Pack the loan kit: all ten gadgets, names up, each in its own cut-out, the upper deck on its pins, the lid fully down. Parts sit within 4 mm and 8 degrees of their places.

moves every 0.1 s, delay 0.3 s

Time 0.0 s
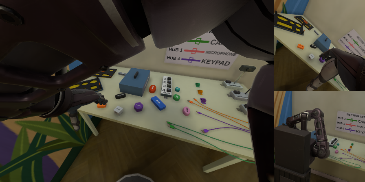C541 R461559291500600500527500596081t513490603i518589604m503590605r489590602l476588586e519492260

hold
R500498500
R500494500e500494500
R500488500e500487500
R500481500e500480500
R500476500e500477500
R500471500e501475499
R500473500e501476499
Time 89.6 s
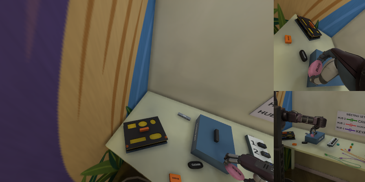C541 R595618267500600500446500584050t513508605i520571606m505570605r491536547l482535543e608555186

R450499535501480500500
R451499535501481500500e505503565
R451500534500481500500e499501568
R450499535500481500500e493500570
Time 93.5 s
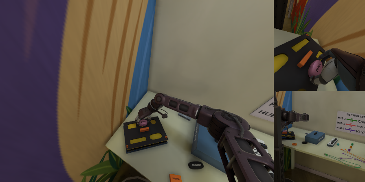C541 R509633327500600500402500479050t513508604i520571606m505570605r491536547l482535543e574573287

R499503499
hold
hold
hold
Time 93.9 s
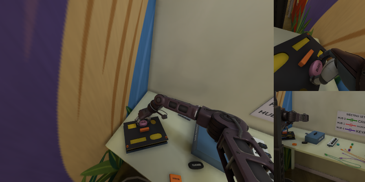C541 R509634327500600500402500479050t513508604i520571606m505570605r491536547l482535543e574574287

Rt500507500i500496500m500497500
Rt501500500i500500501m500499500
Rt500498500i500502500m500502500
Rt500496500i500504500m500504500
Rt500494500i500506500m500507500r500500501l500500501
Rm500505500r500497503l501497503
Rt500498500i500502500r500499504l500499503
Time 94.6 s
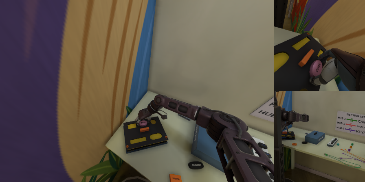C541 R509635327500600500402500479054t513506605i520572606m505572605r491536547l482535543e573575287

Rr500498504l500499504
R499494499500501500500r500500505l500499503e501494501
R499483499500502500500l501499503e504485502
R504470498500506500500t500504500i500497500m500495500r500500503l501500503e513479498
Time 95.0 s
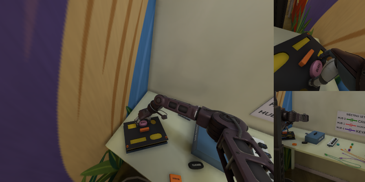C541 R509635327500600500402500479064t512501605i520577606m506578605r491535550l482534546e574575287

R513461495500513499500
R527461489500519500500t500504500i500497500m500495500l500500501
R541471484500522500500t500501500i500501500m500500499
R551483481499522500500t500504500i500499500m500498500l500500499e548481461
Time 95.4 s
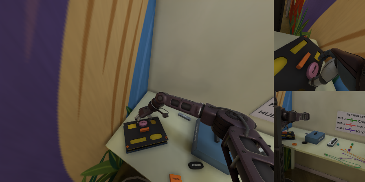C541 R510627326500600500401500485059t512503605i520576606m506575605r492534555l482533550e576570287

R554492480499522500500t500502500i500497500m500499500l501500500
R554497479500522500500t500503500i500499500m500497500
R555499479500523500500t500499500i500498500m500499500
R555500479500523500500t500504500m500498500
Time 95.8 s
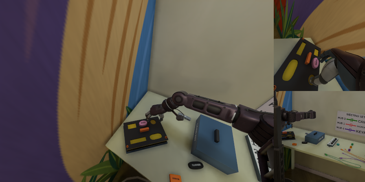C541 R527617321500600500401500514054t513507605i520574606m505572605r492534555l482533550e593561276

R555500479499522500500t500499500m500501500e526495446
R555500479499522500500e521494446
R555500480500522499500e516496447
R555501480500522499500e512498448
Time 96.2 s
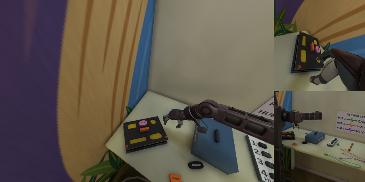C541 R549616313500600500410499544049t513509605i520572606m505570605r492534555l483533550e608558255

R555500480500522499500
R555499480499522500500
R555499480499522500500
R555500480500522500500
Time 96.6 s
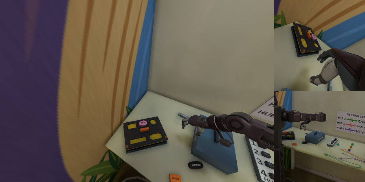C541 R572617305500600500428500569052t512507605i520572606m505571605r492534555l483533550e615557234

R555500480500522499500
R555500479500522499500
R555500480500522499500
R555500480500522499500
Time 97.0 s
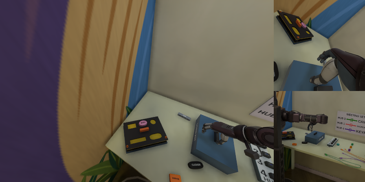C541 R594617297499600500452499588052t512507605i520572606m505571605r492534555l483533550e616557216

R555500480499523500500
R555499480500523500500
R556499480500523499500
R556499480500522499500
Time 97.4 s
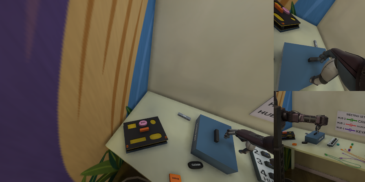C541 R616617289500600500481500598052t512507605i520572606m505571605r492534555l483533550e615556204

R556500480499522499500
R555500481500522500500
R555500481500522499500
R555501480500523499500
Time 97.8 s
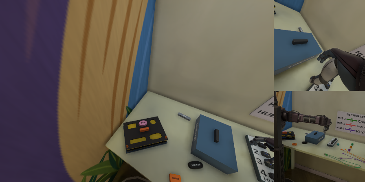C541 R639617281499600500512500599052t512507605i520572606m505571605r492534555l483533550e613556199

R554503481500523499500
R550512483500522499500
R544527485499522499500
R533539489499521499500
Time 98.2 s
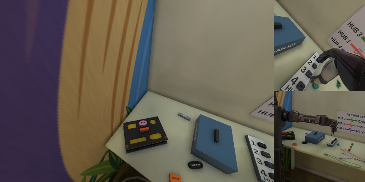C541 R661617273499600500541500591052t512507605i520572606m505571605r492534555l483533550e613556200

R520546494500518499500e505512530
R509542497500513499500
R503530500500507499500
R500519500
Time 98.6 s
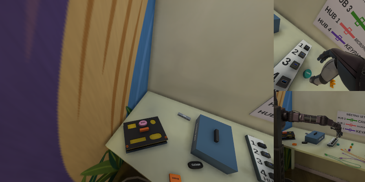C541 R678629267499600500566500575052t512507605i520572606m505571605r492534555l483533550e615559209

R498510500
R498505500
hold
hold
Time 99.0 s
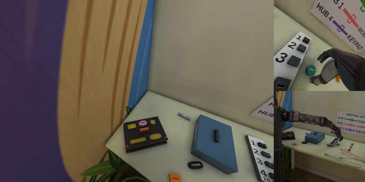C541 R680640267500600500573500569052t512507605i520572606m505571605r492534555l483533550e616563217

hold
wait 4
R497498501
hold
hold
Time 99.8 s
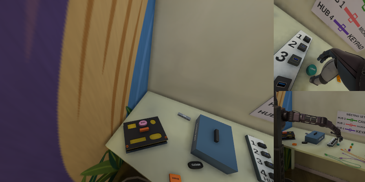C541 R680641267500600500572500569052t512507605i520572606m505571605r492534555l483533550e616564218

hold
R498503501
R497508501
R497511502
R498512502499500500500t500505500i500495500m500494500
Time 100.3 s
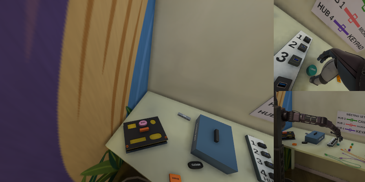C541 R679641267500600500572500569052t512507605i520572606m505571605r492534555l483533550e616564218

R498510501t500511500i500489500m500488500
R498507500t500511500i500489500m500488500
R498503500t500511500i500492500m500490500
Rt500504500i500493500m500495500
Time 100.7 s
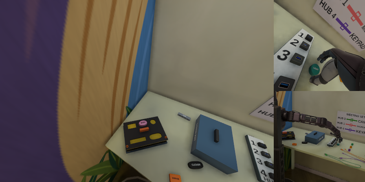C541 R679645268500600500572500569050t513508605i520570606m505570605r492534555l483533550e615566220

R498499500t500502499i500498499m500499499
Rt501507498i499497499m500497498r500500498l500500499
Rt501512497i499496498m500495498l500500498
Rt501509498i499497499m500496499r500500497
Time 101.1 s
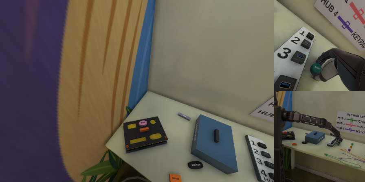C541 R679647268500600500572500569029t512517605i520558606m505559606r492534555l483533550e615568221

Rt500509498i500495499m500495499l501500498
R498493501r500500498l501500498
R498483501r500500498
R497469501500499500500r500500498l500500498
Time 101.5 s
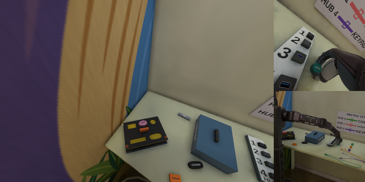C541 R679647268500600499572500569028t513518604i520559605m506559605r492534553l482533548e615568221

R493458502500497500500
R486451505500496500500r500500498l500500498
R477449509500495500500
R467453513500495500500t501511498i499495499m499494498r500501498l500501498
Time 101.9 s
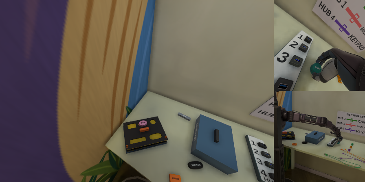C541 R679639268500600499572500570028t513518604i520558605m506559605r492534551l482533546e615564218

R458461517500495500500t501513498i499494499m499493498
R450472520500495500500t501514497
R446482522500495500500r500501499l500501499
R443490524500495501500t501513497m500493498
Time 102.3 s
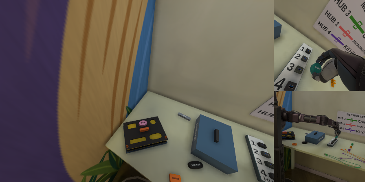C541 R669621272500600500567500574028t513518604i520558605m505559605r492534548l482534544e615557206

R443496525500495501500
R443500525500495501500
R442501524500495501500r499501499
R443500524500495501500
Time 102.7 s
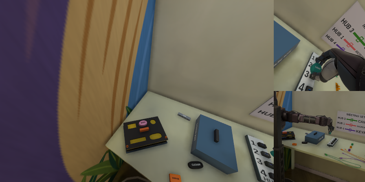C541 R649614280500600500563500578027t513519604i520558605m505559605r492535547l482535543e613556199

R443500524500495500500
R443500524500495500500
R443500524500495500500
R442500524499495501500
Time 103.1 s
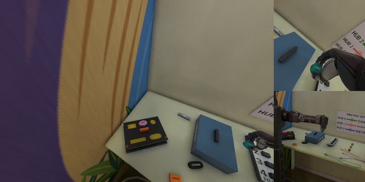C541 R626614290500600500557500582027t513519604i520558605m505559605r491536547l482535542e614556203

R443500523499495501500
R443500524500495500500
R443500524500495500500
R443500524500495500500
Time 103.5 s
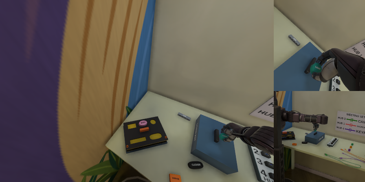C541 R604614299500600500552500586027t513519604i520558605m505559605r491536547l482535542e616557215

R443499524500495501500e490485559
R443499524500495501500
R444498523500495500500
R443500522500495500500
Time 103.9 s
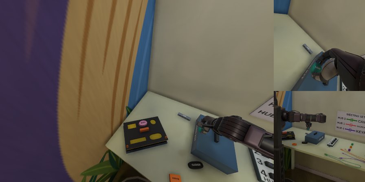C541 R581614308500600500546500589027t513519604i520558605m505559605r491536547l482535542e615559233

R443500523500495500500
R443501524500495500500
R443503524500495500500
R445507522501496500500
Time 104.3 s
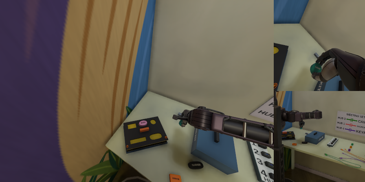C541 R559614317500600500540500592027t513519604i520558605m505559605r491536547l482535542e607556257

R447514521501496500500
R455523518500496500500t500511498
R467531513500496501500t500513497i499493498
R481530507
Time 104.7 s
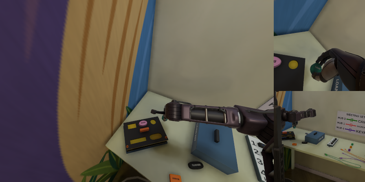C541 R537616326500600500534500594027t513519604i520558605m505559605r491536547l482535542e593556276

R491523502
R497514500i499494499e480461515
R499508499t500509498i499496499m500495498
hold
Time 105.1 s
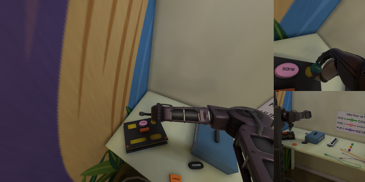C541 R526627331499600499530501595027t512518604i520558605m505559605r491536547l482535542e581564285

R500502499
hold
Rt501510498
R498499499500500499500
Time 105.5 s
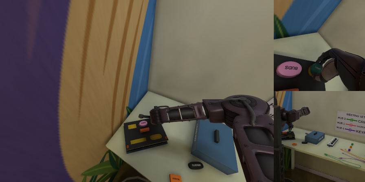C541 R526631331499600500530500595028t512518604i520558605m505559605r491536547l482535542e576555289

hold
hold
hold
hold
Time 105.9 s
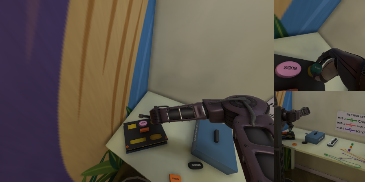C541 R525631331500600500530500595028t512518604i520558605m505559605r491536547l482535542e576555289

hold
R500500499
hold
hold
R499500499
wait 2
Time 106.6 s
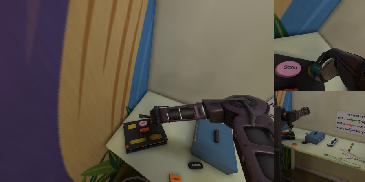C541 R526631331500600500530500595028t512518604i520558605m505558605r491536547l482535542e576555289

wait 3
R499500500
R498502500
R498504499e496498503
R498505499e496497502
R498505500
R499505500
R499505499
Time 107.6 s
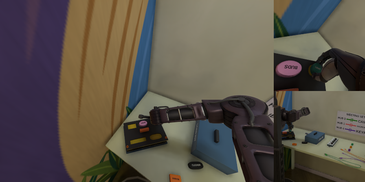C541 R526632331500600500530500595028t512518604i520558605m505558605r491536547l482535542e575555289

R499505499
R499504499
hold
hold
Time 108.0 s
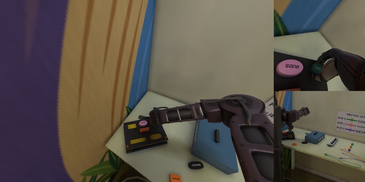C541 R525634331500600500530500595028t512518604i520558605m505559605r491536547l482535542e574556289

hold
Rt500505499i500498499m500497499
Rt500501500i500499500m500499500
Rt500498500i500502500m500502500
Rt500496500i500504500m500504500
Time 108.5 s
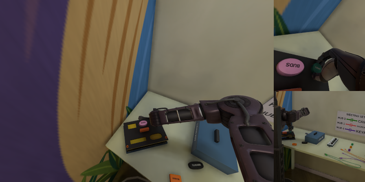C541 R525635331500600500530500595028t512518604i520558605m505559605r491536547l482535542e574556289

Rt500495500i500507500m500506500r500500501l500500501
Rt500497500m500505500r500498505l500498504
Rt501499500r500499504l500499503
Rr501498503l501498503
